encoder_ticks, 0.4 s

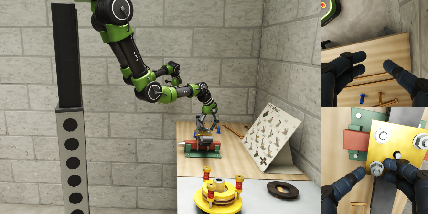R joints -22 20 72 -19 -59 -147, 619 -36 982, -4 1 -100, -99 10 4, 26, tips 0 -22 145, 12 21 146, -12 21 146. L joints 24 24 81 -18 -71 -151, 605 482 1067, -2 -3 -100, 61 79 -3, 25, tips 0 22 146, 12 -21 146, -12 -21 146. Torso joints 830. Base. Camera -45 -1309 1435, 28 93 -23, 96 -28 1
1800,2280,2864,1830,1380,370,26,0,-22,145,12,21,146,-12,21,146,2317,2318,2971,1844,1241,332,25,0,22,146,12,-21,146,-12,-21,146,830,0,0,2048

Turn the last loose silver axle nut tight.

1800,2279,2865,1830,1379,370,15,0,-15,145,12,16,146,-12,16,146,2317,2318,2971,1844,1241,332,25,0,22,145,12,-21,146,-12,-21,146,830,0,0,2048
